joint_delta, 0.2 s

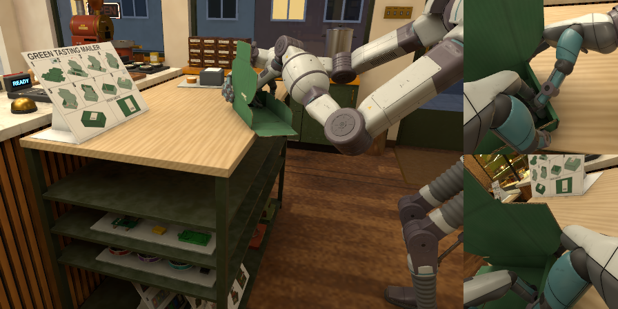R joints 79 26 -40 63 101 -79 6, 819 -72 928, -58 62 -53, 79 58 -19, 101, tips 25 -3 153, 30 117 155, 6 120 154. L joints 70 13 -46 101 24 -97 83, 739 -98 894, -9 -43 -90, -89 -37 26, 25, tips 22 -35 154, 29 -81 155, 6 -81 155. Torso joints 446. Base. Camera 469 1294 1240, 26 -88 -39, -96 -29 1

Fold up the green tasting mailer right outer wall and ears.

R497500502500505493488485t485502499i501491501m501488500 L501502504494505506493485t495479493i502499500m500500500 B500500500
